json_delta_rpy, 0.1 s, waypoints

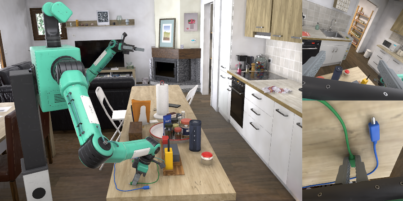R 307 -361 16, -37 18 -91, -42 -91 -1, 12. L 614 239 606, 41 -91 -7, -89 -41 19, 110. Base. Camera -142 -1482 767, 43 86 -27, 89 -45 -3

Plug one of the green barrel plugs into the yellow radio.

{"right": {"position": {"x": 13.5, "y": 26.8, "z": 60.0}, "rotation": {"roll": 1.8, "pitch": -4.7, "yaw": 5.5}, "grip": 0.00}, "left": {"position": {"x": -0.7, "y": 0.4, "z": 0.3}, "rotation": {"roll": 0.0, "pitch": -0.1, "yaw": 0.0}}, "base": {"forward": 0.3, "left": -0.1, "turn_left": 0.0}}
